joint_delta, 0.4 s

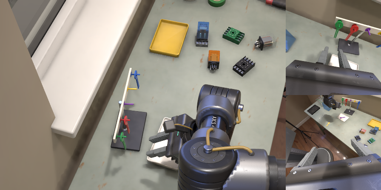R joints 97 28 -66 108 -65 25 -93, 463 0 376, -12 72 -68, 99 16 -1, 110. L joints 99 66 -122 113 -77 -54 15, 489 593 115, 44 61 -66, 81 -58 0, 32. Torso joints 690. Camera -34 809 1191, 52 -20 -83, -43 -90 -6

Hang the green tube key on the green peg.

done
